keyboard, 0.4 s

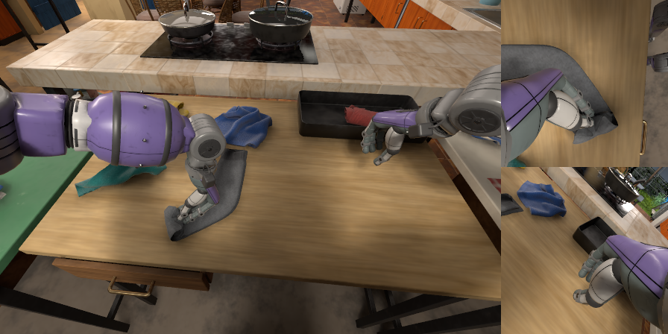R 277 353 350, 0 100 0, -20 0 98, 22, tips 15 28 124, 21 65 125, 4 65 125, -13 66 122. L -157 477 260, -69 62 -38, -54 -79 -30, 0, tips 16 -38 126, 23 -52 126, 3 -54 126, -13 -47 122. Base. Head 0 49. Camera 1305, 0 75 66, 100 0 0

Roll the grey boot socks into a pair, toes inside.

L> d2 r3 w1 z11 thumb -1 26 6 index 1 -21 3 middle 0 -15 2 ring 0 -15 1
